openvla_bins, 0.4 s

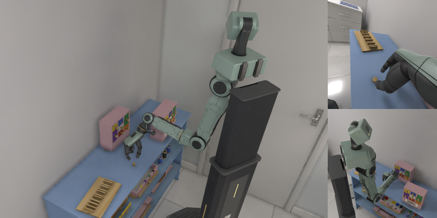R -190 298 1844, 3 93 36, -92 16 -35, 18, tips 20 30 148, 20 82 150, 8 52 89, -13 49 79. Base. Camera 1375, 8 -82 -57

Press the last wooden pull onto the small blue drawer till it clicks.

129 149 136 128 127 129 40 128 128 128 128 128 128 128 128 128 128 128 128 128 128 128
